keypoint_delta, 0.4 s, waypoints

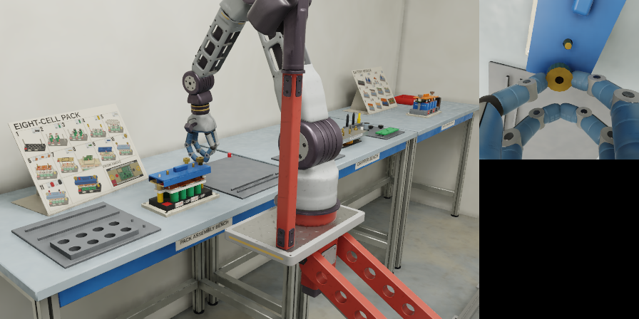R -114 437 1489, 5 99 9, -91 0 41, 19, tips 17 -17 146, 18 18 146, -18 6 141, -18 -4 141. Base. Camera 1430, 0 29 96, 100 -1 0

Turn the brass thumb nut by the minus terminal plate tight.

R501499497489500490528500495t501529485i500459475m500474484r500524485 B500500500
